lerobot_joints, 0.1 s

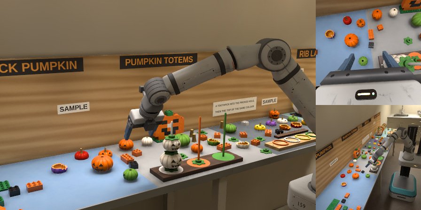R joints 29 35 79 -41 57 86, 588 -431 966, -5 -60 -80, -100 7 0, 86. Torso joints 385. Base. Camera 1152 578 1334, -52 -82 -22, -84 54 1
{"j1.pos": 28.9, "j2.pos": 35.2, "j3.pos": 78.7, "j4.pos": -40.9, "j5.pos": 56.5, "j6.pos": 85.7, "grip.pos": 78, "t1.pos": 384.6, "forward.pos": 0.0, "left.pos": 0.0, "turn_left.pos": 0.0}

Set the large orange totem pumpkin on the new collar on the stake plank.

{"j1.pos": 31.7, "j2.pos": 42.3, "j3.pos": 68.7, "j4.pos": -38.7, "j5.pos": 54.0, "j6.pos": 76.4, "grip.pos": 90, "t1.pos": 384.6, "forward.pos": 0.0, "left.pos": 0.0, "turn_left.pos": 0.0}
